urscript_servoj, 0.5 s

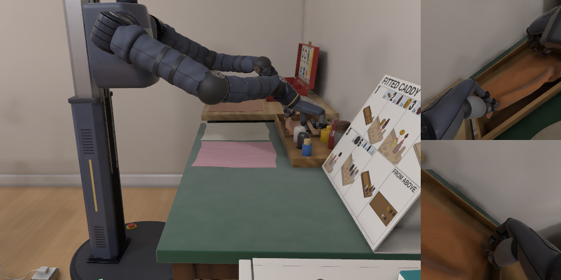R joints 61 13 -77 70 17 -63 67, 694 -37 780, 20 -5 -98, 98 0 20, 6, tips 15 32 124, 16 62 125, 6 43 75, -10 40 66, -22 39 59. L joints 55 42 -66 93 42 -60 50, 618 176 801, -1 -12 -99, -100 7 0, 0, tips 14 -45 125, 24 -46 124, 6 -57 127, -11 -43 56, -22 -42 51. Torso joints 638. Base. Camera 453 -1313 1150, -10 95 -29, 100 9 -3
servoj([1.0705, 0.2340, -1.3498, 1.2151, 0.2885, -1.0934, 1.1747]) # right
rq_move(240) # right
set_thumb([0.015, 0.032, 0.124]) # right
set_index([0.016, 0.062, 0.125]) # right
set_middle([0.006, 0.043, 0.075]) # right
set_ring([-0.010, 0.040, 0.066]) # right
set_little([-0.022, 0.039, 0.059]) # right
servoj([0.9616, 0.7276, -1.1452, 1.6267, 0.7397, -1.0485, 0.8768]) # left
rq_move(255) # left
set_thumb([0.014, -0.045, 0.125]) # left
set_index([0.024, -0.046, 0.124]) # left
set_middle([0.006, -0.057, 0.127]) # left
set_ring([-0.011, -0.043, 0.056]) # left
set_little([-0.022, -0.042, 0.051]) # left
set_torso([0.638])
set_base([0.000, 0.000, 0.0000])

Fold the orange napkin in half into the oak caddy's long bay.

servoj([1.0638, 0.2339, -1.3512, 1.2151, 0.2819, -1.0913, 1.1797]) # right
rq_move(236) # right
set_thumb([0.015, 0.030, 0.125]) # right
set_ring([-0.010, 0.040, 0.065]) # right
set_little([-0.021, 0.039, 0.059]) # right
servoj([0.9619, 0.7267, -1.1453, 1.6249, 0.7403, -1.0483, 0.8759]) # left
set_thumb([0.018, -0.069, 0.115]) # left
set_index([0.020, -0.037, 0.121]) # left
set_middle([0.005, -0.041, 0.119]) # left
set_little([-0.021, -0.042, 0.051]) # left
set_base([0.000, 0.000, -0.0004])
